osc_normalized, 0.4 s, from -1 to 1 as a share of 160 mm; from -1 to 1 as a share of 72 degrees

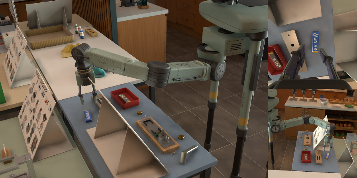R 817 -107 895, -1 0 -100, 100 -5 -1, 46. Base. Camera 951 1172 1621, -24 -85 -47, -95 29 -4

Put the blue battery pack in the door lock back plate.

[0.045, 0.016, -0.134, 0.002, 0.000, -0.005, 0.23, 0.000, 0.000, 0.000]
